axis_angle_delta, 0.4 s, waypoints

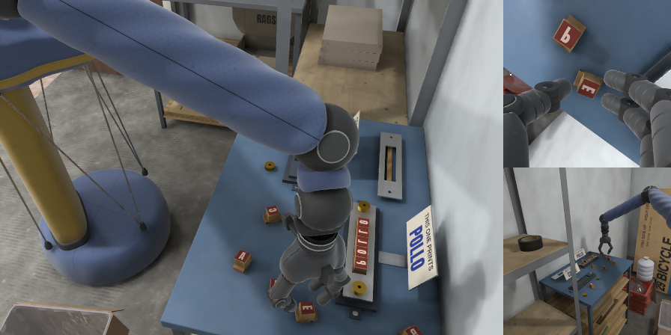R 294 -1058 61, -1 1 -100, 100 -5 -1, 36, tips 0 -30 177, 15 29 178, -15 29 178. Base. Camera 34 -1345 761, 33 63 -70, 88 -47 -1

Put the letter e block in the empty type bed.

position: -0.1 -0.4 -2.1; rotation: 0.07 0.06 -1.00 0.4; gripper: 2.4; thumb: 0.0 0.6 -0.2; index: 0.0 -0.4 -0.1; middle: 0.0 -0.4 -0.1
base: 0.0 0.0 0.0
